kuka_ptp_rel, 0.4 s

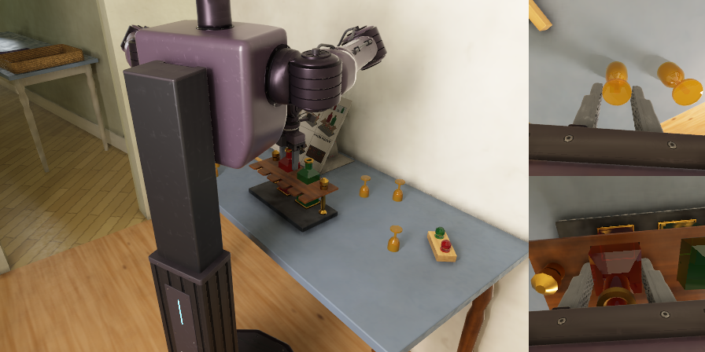R joints 93 1 -119 85 -62 5 17, 434 34 128, 0 0 -100, -39 -92 0, 52. L joints 87 56 -121 79 -56 5 -127, 482 399 79, 0 0 -100, -88 -47 1, 33. Torso joints 819. Base. Camera -663 -571 780, 73 47 -49, 53 -85 -3

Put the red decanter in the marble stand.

R: PTP_REL {A1 -0.02, A2 0.49, A3 0.05, A4 0.36, A5 0.31, A6 -0.12, A7 -0.15}
R: GRIP(63.6)
L: GRIP(0.4)
